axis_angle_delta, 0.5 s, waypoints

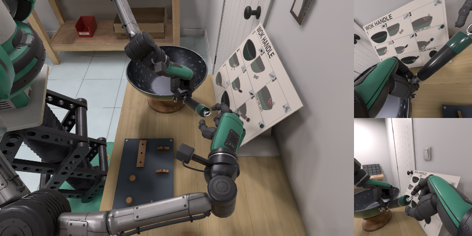R 515 -302 230, -3 85 -53, 79 35 51, 19, tips 15 23 124, 15 70 125, 7 44 74, -10 40 66, -21 39 60. L 499 -155 153, 3 -21 -98, -99 -11 -1, 0, tips 17 -38 123, 16 -54 125, 7 -45 63, -10 -44 55, -22 -42 50. Base. Camera 342 -603 646, 17 60 -78, 96 -29 -1

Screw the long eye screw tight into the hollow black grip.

right position: -0.1 0.4 0.0; rotation: 0.05 -0.85 0.53 36.4; gripper: 1.9; thumb: 0.0 0.0 0.0; index: 0.0 0.0 0.0; middle: 0.0 0.0 0.0; ring: 0.0 0.0 0.0; little: 0.0 0.0 0.0
left position: 0.0 0.2 0.1; rotation: -0.21 0.97 -0.13 0.3; thumb: 0.4 -3.2 -1.7; index: 0.7 3.1 -1.7; middle: 0.0 0.0 0.0; ring: 0.0 0.0 0.0; little: 0.0 0.0 0.0
base: 0.0 0.0 0.0
